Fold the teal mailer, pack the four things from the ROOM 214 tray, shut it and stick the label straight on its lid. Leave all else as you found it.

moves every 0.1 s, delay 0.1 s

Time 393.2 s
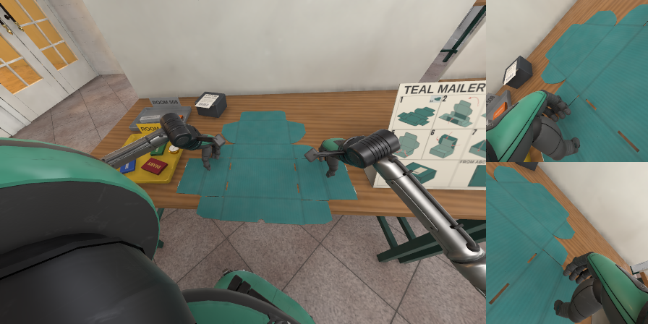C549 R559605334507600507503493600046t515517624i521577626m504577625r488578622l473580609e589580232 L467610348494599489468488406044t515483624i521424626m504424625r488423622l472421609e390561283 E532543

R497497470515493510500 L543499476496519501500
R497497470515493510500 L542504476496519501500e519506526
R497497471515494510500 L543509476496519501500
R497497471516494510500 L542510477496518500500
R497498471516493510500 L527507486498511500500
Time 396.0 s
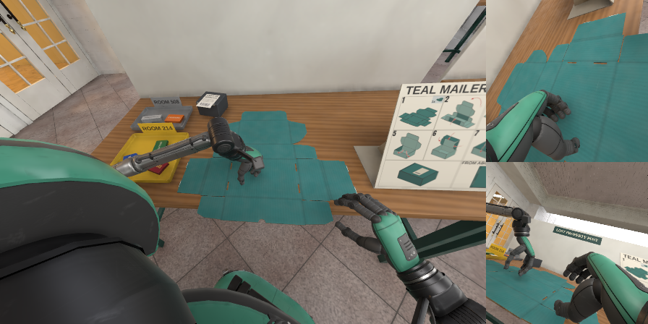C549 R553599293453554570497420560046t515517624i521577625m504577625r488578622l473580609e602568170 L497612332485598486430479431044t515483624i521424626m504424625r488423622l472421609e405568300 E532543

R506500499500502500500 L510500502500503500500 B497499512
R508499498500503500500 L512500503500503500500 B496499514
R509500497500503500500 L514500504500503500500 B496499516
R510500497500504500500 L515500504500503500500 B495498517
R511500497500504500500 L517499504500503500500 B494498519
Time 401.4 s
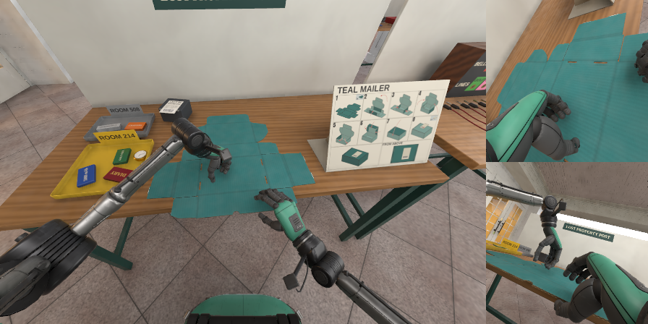C547 R514617316441555559485420559046t515517624i521577625m504577625r488578622l473580609e597588210 L480613342488598483445479419044t515483624i521424626m504424625r488423622l472421609e415581272 E500539

hold
R501500500
hold
R494503502t500504500i500495500m500496500r500495500l500494500 L502503501
R484509505 L507510503500501500500
R480512508t500504500i500495500m500496500r500495500l500495500 L508514503
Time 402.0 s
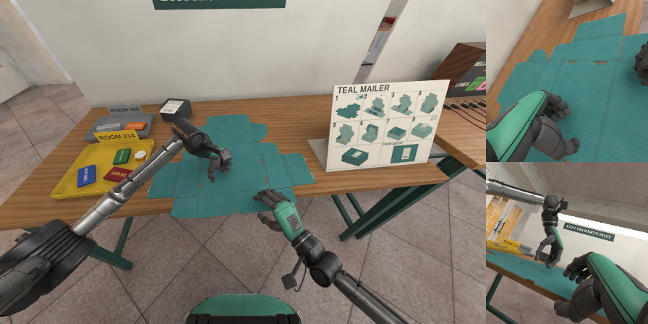C547 R513618316441555559485421559044t515517624i521576625m504576625r488577622l472578609e597589211 L480613343488598483445479419044t515483624i521424626m504424625r488423622l472421609e415581272 E500539

R484511509t500503500i500495500m500496500r500495500l500495500 L505514502
R491505508499500500500t500503500i500495500m500496500r500495500l500495500 L501510500
R497497504496501499500t500503500i500494500m500496500r500495500l500495500 Li500498500
R500492502491501499500t500504500i500494500m500496500r500495500l500495500 Li500497500m499498500
R500490503486500498500t500504500i500494500m500496500r500500499l500495500 Li500496501
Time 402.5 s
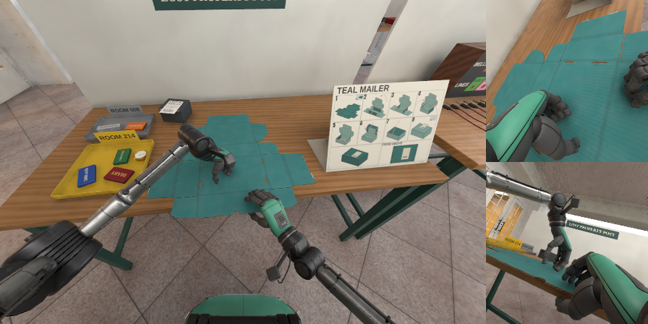C547 R506621320441556558485422561031t515523624i521567626m504569625r488568622l472569609e589594214 L482617344489598484445481419043t515483624i521426625m504425625r488423622l472421609e417582273 E500539

R499488506483500498500t500504500i500494500m500496500r500502500l500495500
R500487507481500498500t500499500i500494500m500496500l500495500 Li501495501m500497501
R501489508483500498500i500494500m500496500l500495500 Li501494501
R501491507486501498500i500494500m500496501l500495500
R501493506488501499500i500494500m500496501l500495500 Li501494501
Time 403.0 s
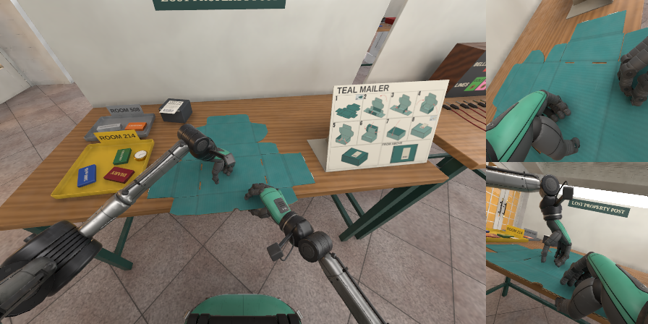C547 R506617321443572539483443581024t515521625i521557626m504563625r488568622l472561609e575599207 L482617344489598484445481419044t515483624i521425625m504423625r488423622l472421609e417582273 E500539

R500493506489500499500t500503500i500495500m500495500l500495500e491505512
R500493506489500498500m500494500l501495500e498505517
R500493506489500498500m500494499e495505517 Li500494501
R499493507489500499500m500497499l501500500e496505519
R499494507489500499500t502521496i499490496m500496497r500498499l500499500e504503523
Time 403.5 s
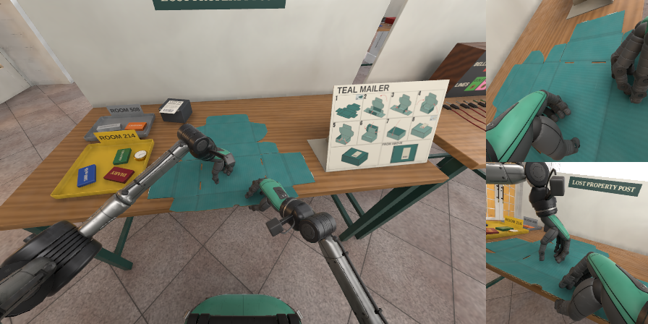C547 R507614322445580524483461591021t514518625i521551626m504557626r488568622l472554610e568601212 L482617344489598485445481419044t515483624i521424625m504422625r488423622l472421609e416582272 E500539

R500495507489500499500t504537489i498482492m500493496r500496499l500498499e506502525 Li501494501m500500501
R500495509489500498500t505544482i498479489m501489494r500495499e501502525
R500497510489500498500t504535485i497479488m501486493r500496499l501496499 Li501493501
R499500509488499498500t502530487i496476486m501485493r500496499l501497499 Lm500501500
R499501509487499498500m500487494e500501528
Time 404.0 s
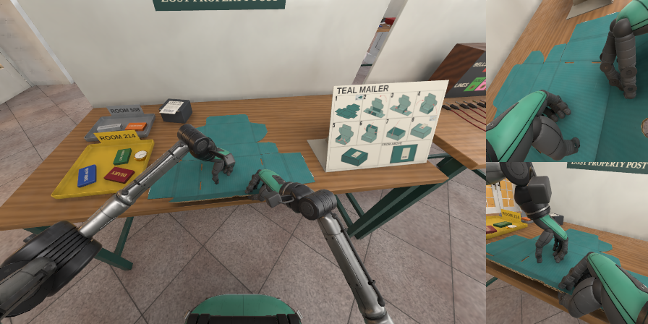C547 R506610326446583509483478596002t516534622i521548625m505554624r488563620l473552609e569603224 L482617344489598485445481419045t515483624i521424626m504422626r488423622l472421609e416582273 E500539

R499502509487499498500i496476486r500498500l501498499e507498531
R499503509487499498500r500498500e509496531 Lm500501500
R500503509487499498500
R500504511485500497500
R499504515482500497500i496476486r500498500e494493539
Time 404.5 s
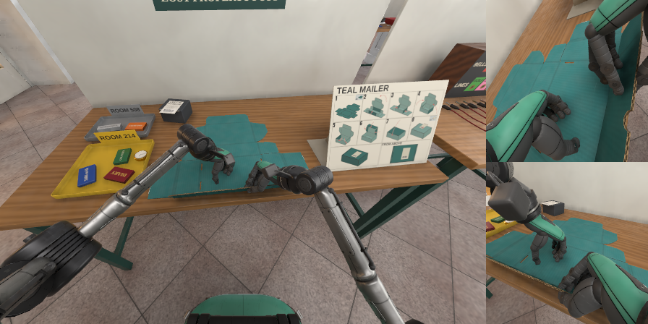C547 R506608329447584493482497598001t516534622i521547624m505552624r488560620l474550608e570602238 L482617344489598485445481419044t515483624i521424626m504423626r488423622l472421609e416582273 E500539

R499504516481499497500l499501501e501488543 Li501493500
R500504514483499498500e504487537
R501505510488500498500t502529487m500493495r500498500
R501507506
R501507503497499499500t502533486i496476486m500490496l500499500 Lm500499500
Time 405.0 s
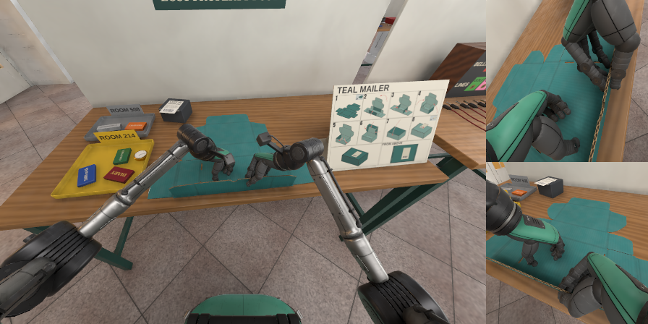C547 R505607334449581471482524596000t516533622i521545624m505549623r488557620l473551609e569597255 L482617344489598485445481419044t515483624i521423625m504424625r488423622l472421609e416582272 E500539

R502507501r500498500
hold
hold
Rt502533485r500498500l500499499 Li500494501
L498504499t500503500i500491501m500497500r500497500l500497500
R502508501 L490488498498500501500m500496500
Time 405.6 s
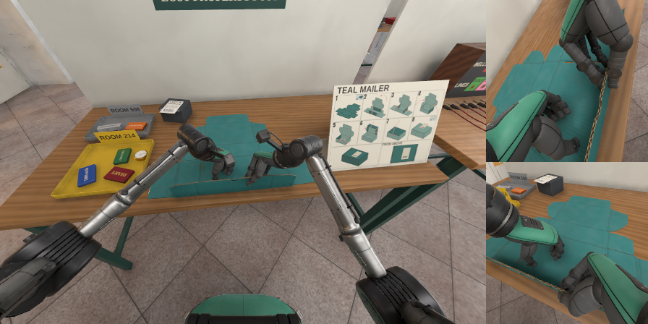C547 R505607335449581469482525595000t516533623i521545624m504548624r488554620l473550609e569597256 L482617344489598485445481419045t515483624i521423625m504423625r488423622l472421609e417582273 E500539

Rr501498500 L480470497498499500500i500491501m500498500r500498500
L474462496500494496500i500501500
R502508500499500499500 L472467493501489492500i500505499
Rt501533485r500498499 L473478491501487490500i500506499
L476486492501486490500
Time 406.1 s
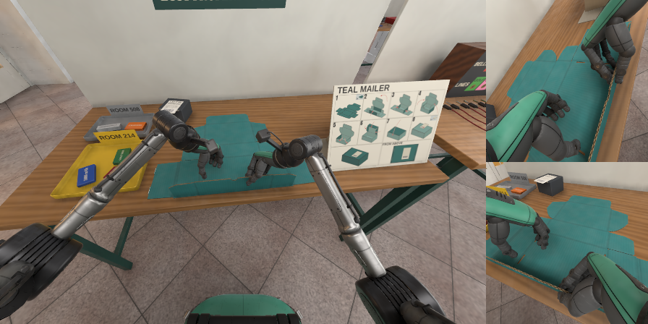C547 R505607335449581469482525595000t516533623i521545624m504548624r489552620l473549608e569597256 L472604341496599484450484415052t515486624i521417626m504420625r488420622l472418609e408579269 E500539

L478491493500486489500
L479492493500486489500
L480493492501486489500
L480494492501486489500
L479494492501486490500
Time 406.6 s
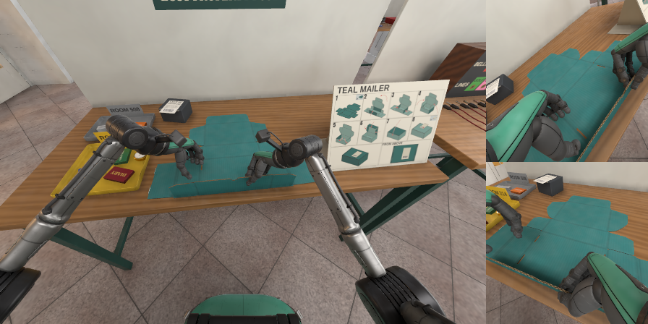C547 R505607335449581469482525595000t516533623i521545624m504548624r488550619l473549608e569597256 L461598337520597488471494404050t515486624i521420625m504420625r488420622l472418609e398580256 E500539

L479494492501485490500
L480495492501485489500
L480497491501486489500
L479505490501486489500
L479515489501487490500
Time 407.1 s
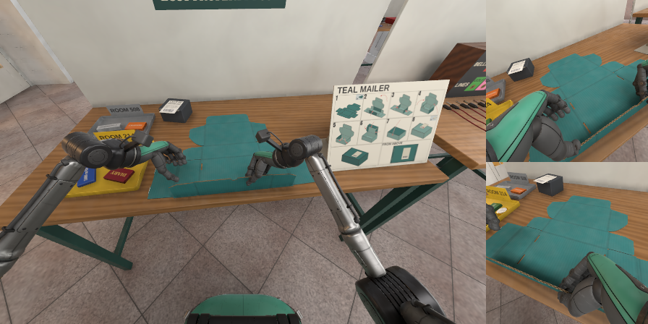C547 R505607335449581469482525595000t516533623i521545624m504548624r488550619l473549608e569597256 L451595333541591498497499400050t515486624i521420625m504420625r488420622l472418609e392581239 E500539

L484531489501491494500
L489540494
L497529513499499504500
Rt500533485i496476485 L503509533498500508500
L511498538499500510500
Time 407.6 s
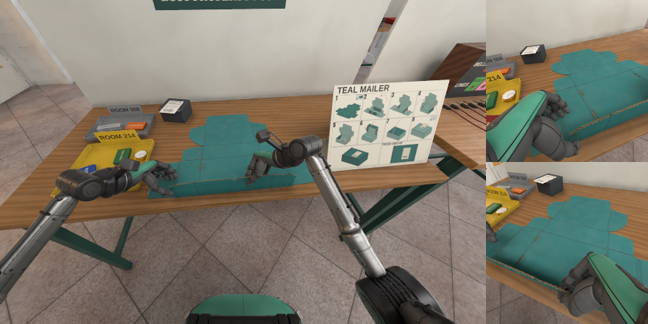C547 R505607335449581470482525595000t516533623i521545624m504548624r488550619l473549608e569597257 L444608331548588505511500401050t515486624i521420625m504420625r488420622l472418609e394584226 E500539

L516498533499500511500
L522498526497500512500
L527499522496500512500
L531500518494500512500t501498500
L533501513492500512500
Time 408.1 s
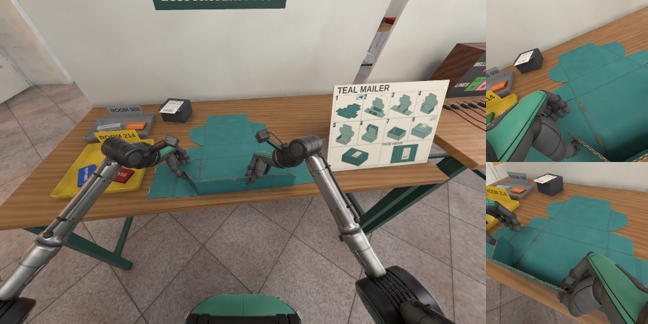C547 R505607335450581470482525595000t515533623i521544624m504548624r488550619l473549608e569597256 L452608346530596501510498401051t514486624i521420625m504420625r488420622l472418609e401586250 E500539

L534501508491500510500t502499500
L534502503492501508500
L533503496492501505500t502499501
L531503490492501504500
L527504485492500503500
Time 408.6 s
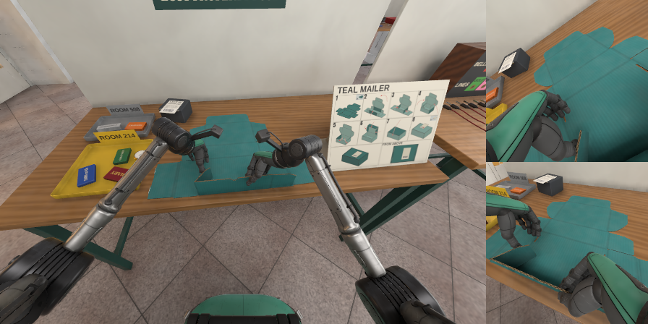C547 R505607335449581469482525595000t515533623i521544624m504548624r488550619l473549608e569597256 L469609349513598486510485402050t515485624i521420625m504420625r488420622l472418609e415586267 E500539

Rt499533485 L523504482493500502500t502501500
L514503487
L503500498
L485498513504500499500t500502500
L468496525509500497500
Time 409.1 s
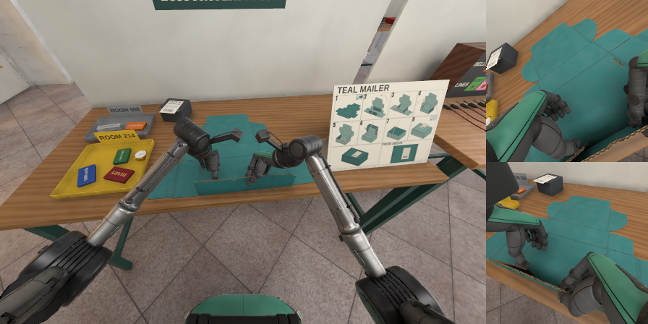C547 R505607335449581470482525595000t515532623i521544624m504548624r488550619l473549608e569597256 L477610342510597477511476403049t516484625i521420625m504420625r488420622l472418609e421587270 E500539

L454496522512499494500
L451494513512499493500
L464484504507499495500t499500499
L480473501
L488468500t499500500
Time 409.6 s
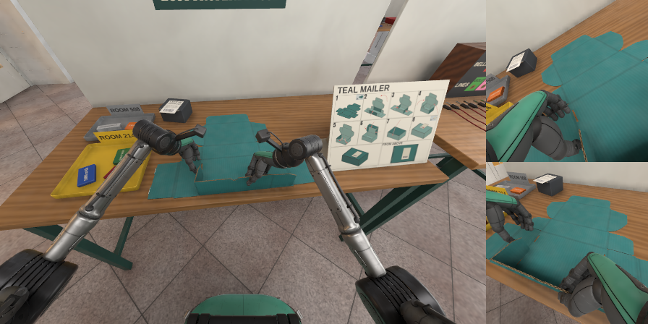C547 R505607335450581470482525595000t515533623i521544624m504548624r488550619l473549608e569597256 L458606351519598494510492401051t516486625i521420625m504420625r488420622l472418609e409585261 E500539

L490470499500500501500e491488507
L493481499
L498492500500500500500
L500500501
hold
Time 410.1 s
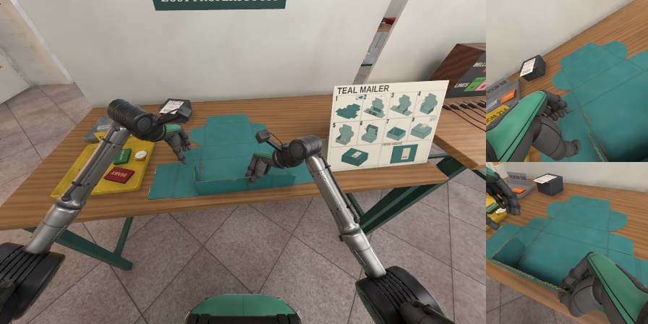C547 R505607335450581470482525595000t515533623i521544624m504548624r488550619l473549608e569597256 L454594350519598494511492401051t515486625i521420625m504420625r488420622l472418609e405581264 E500539

hold
hold
L501501501
L501501502
hold
Rt498533486m501491495
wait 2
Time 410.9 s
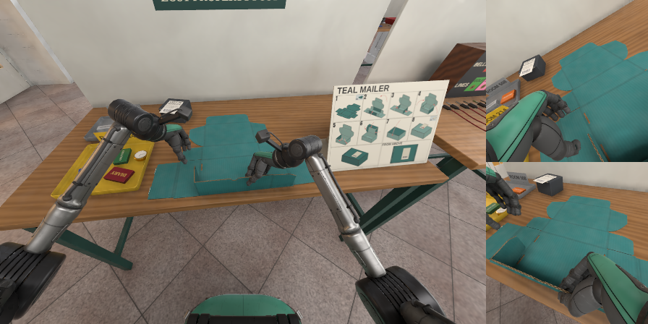C547 R505607335450581469482525595000t515533623i521544624m504548624r488550619l473549608e569597256 L454595351519598494511492401051t515486625i521420625m504420625r488420622l472418609e405581264 E500539

R502504499i496475484m499494496 L496500501505506499500
R502501498 L491501501509512498500
R502501491 L488501500511515497500
R501501483t501532485m501491495 L489500500511516497500
R501501476m501489494 L489500500512515498500
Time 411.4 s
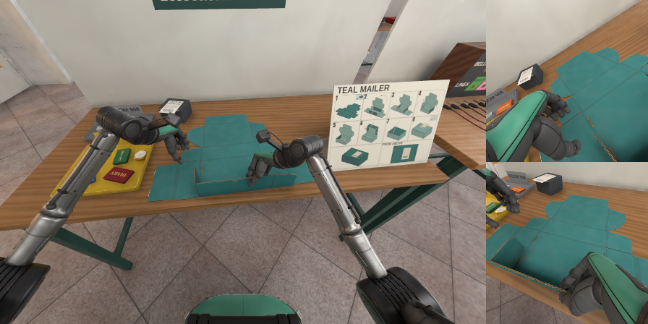C547 R506607333450581469483525595000t512533623i521544624m504549624r488550619l473549608e569597255 L451595351521598501496502400051t515486625i521420625m504420625r488420622l472418609e400581257 E500539

R501501472 L488501500512515497500
R501501471t502533485m500491496r500499500 L488501501511515497500
R501501472499500501500m498493497 L488501501511515497500
R501501476 L488501501511515497500
R501501480t503533485r500497499 L488501501511515497500
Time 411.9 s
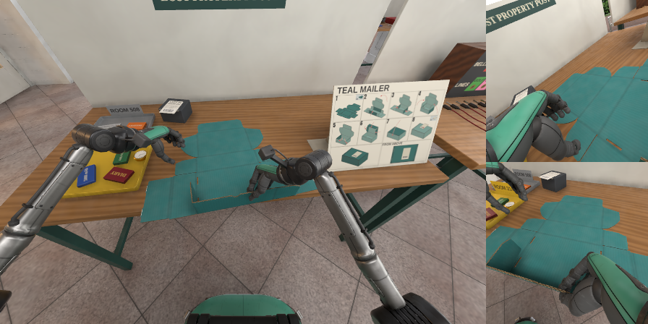C547 R506607320450581470483525595000t512533623i521544623m507548624r488551620l473550608e573600244 L445595352528595515470523408051t515486625i521420625m504420625r488420622l472418609e394580248 E500539

R501502485502500500500m500490494 L489501501512515498500
R500504490506500501500 L489502501512515498500
R500506492510499501500 L490501501511515497500
R501508492512499502500t505533485i497477485m502489493 L492502501511515497500
R501509491514500502500 L494502501511515497500
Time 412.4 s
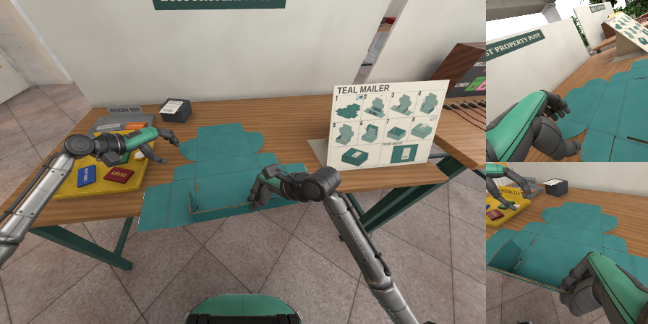C547 R506608313449583478483515597000t512533623i521543623m503549624r488550620l473550608e577601234 L439595353539589525448543426051t515486625i521420625m504420625r488420622l472418609e393580244 E500539

R500510491515500502500 L496503501511515498500
R500511491516500502500m500491495r501497499 L497502501512515498500
R500511492516500502500 L497503501512515498500
R500511493514500501500 L499503501511516497500
R500510494512499501500 L501503501511516497500
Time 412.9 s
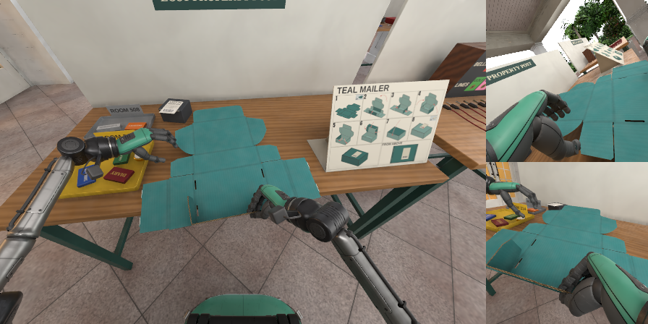C547 R507611310446584502483487598000t512533623i520543623m505548624r488550620l473550608e582598216 L437596354550581531434559453051t515486625i521420625m504420625r488420622l472418609e398584248 E500539

R500509496509499501500 L503504502511515498500
R500508498507500501500t506533485l500499500 L504504502511515498500
L504504501511515498500
L503503501510514497500
R499504501 L503502501507509498500
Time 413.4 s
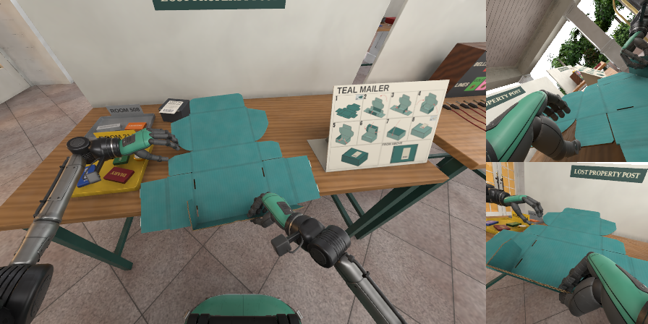C547 R507614308444582515483471594000t513533623i520543623m505548624r489550620l473550608e584595208 L439597354563572530429569486051t515487625i521420625m504420625r488420622l472418609e404584258 E500539

hold
Rm500492496r500497498l500499500 Lt500497499
hold
hold
Lt501497500
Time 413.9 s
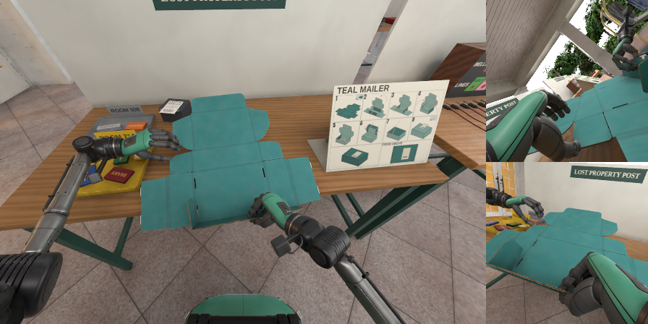C547 R507614308444582515483471594000t513533623i520544623m503548624r488549619l473549608e584595207 L440598354567569530429570496052t514487624i521420625m504420625r488420622l472418609e405583262 E500539

L501503500t501499500i500503500m500503500r500503500l500504500
L503515497500496500500i500505500m500505500r500505500l500506500
L505527494499493500500i500505500m500505500r500505500l500506500
L509527496499495500500t501500500i500504500m500505500r500505500l500506500
Rt507533485i497478486m502491495l499499500 L510517502i500504500m500505500r500505500l500506500
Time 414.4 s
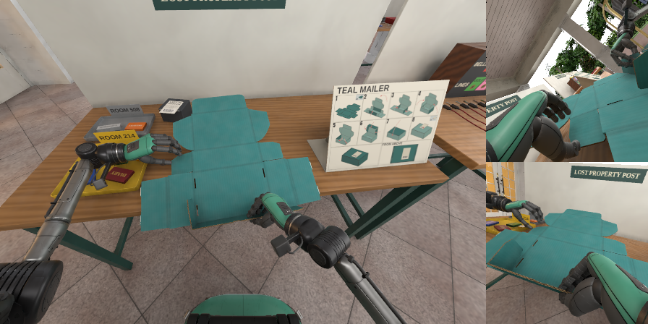C547 R507614308444581515483470594000t513533623i520543623m503548624r488549619l473549608e584595207 L441603353565569533429570492047t514487624i521425625m504425625r488425622l472424609e406586258 E500539

L508504502499501502500i500504500m500505500r500505500l500505500
L504493498497502504500i500504500m500505500r500505500l500505500
Rm498495497l500498499 L502487494495502506500i500504500m500505500r500505500l500505500
L504486492494503507500i500504500m500505500r500505500l500505500
L507486493492504511500i500504500m500505500r500505500l500505500
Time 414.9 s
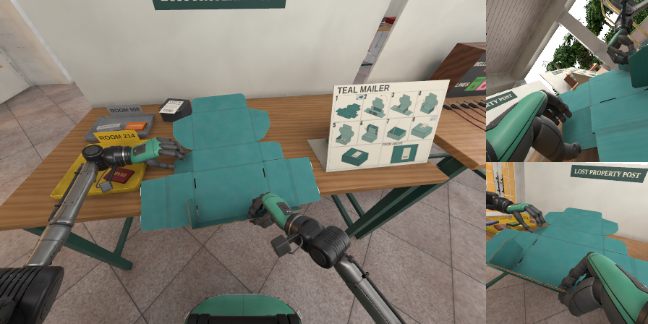C547 R507614308444582515483471594000t514533623i521544623m507547624r488549619l473548608e584595207 L444605352561574529425566490044t513490624i521431625m504433625r488433622l472432609e406586257 E500539

Rm500493496 L510487495490505514500i500504500m500505500r500505500l500505500
L512489496490505515500i500504500m500505500r500505500l500505500
L513491496491506515500i500504500m500505500r500505500l500505500
Rm500494496l500501501 L511493497492505513500i500504500m500505500r500505500l500505500
L509495498494503511500i500504500m500505500r500505500l500505500e496488512
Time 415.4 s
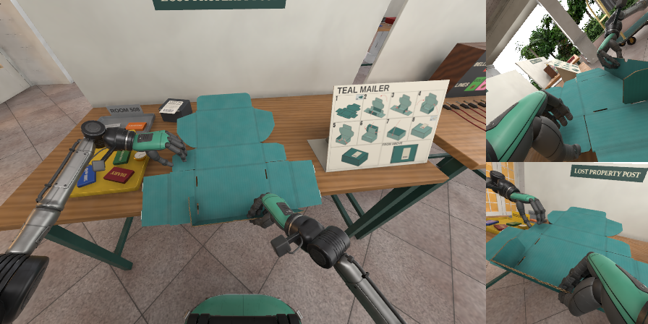C547 R507614308444582515483471594000t514533623i521544623m505547624r488548618l473547608e584595207 L448599348542590512411544488036t514490624i521437625m504441625r488441622l472440609e401580261 E500539

L507496499495502510500i500504500m500505500r500506500l500505500
R500503502500500499500 L506497500495503509500i500505500m500505500r500505500
L507498500495503509500i500505500m500504500
L508498500495502509500i500505500
L508498500496502510500i500505500
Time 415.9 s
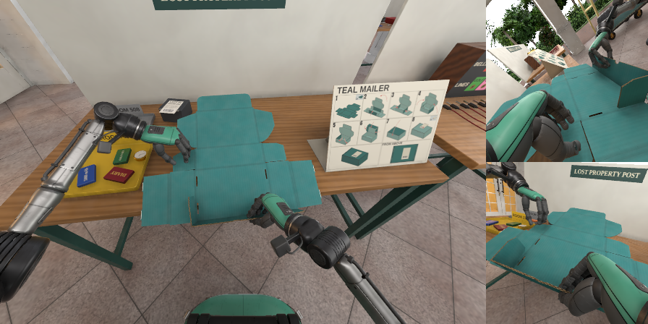C547 R507614308444582515483471594000t514533623i521544623m504547624r488548618l473548609e584595207 L451598347525597501404525490026t515487624i521444625m504448626r488448622l472447609e401574268 E500539

L509498500496503510500t500488500i500502499m500502499
L511499501494503512500t501473496i499509496m500505497
L511499502493502514500t500491500i500501500m499500500
L509499502494501513500t500495501m500498501
L507499501496501511500t499498502
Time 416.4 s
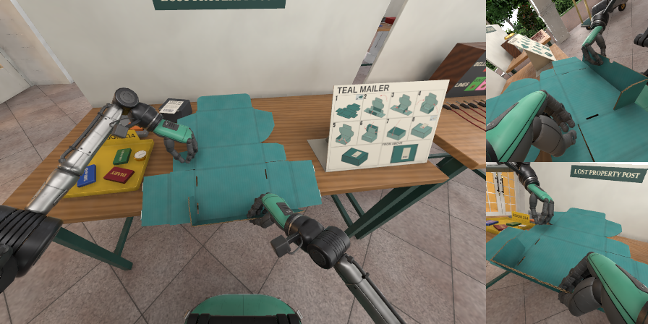C547 R507614308444582515483471594000t514533623i521544623m504547624r488548618l473548609e584595207 L456597346504599490400503493001t516469622i521452624m504452624r488449622l472447609e405570276 E500539

L504500501t500494501
L502500501499500502500t500493500
Lt500493500
Lt500493500
Lt500494500
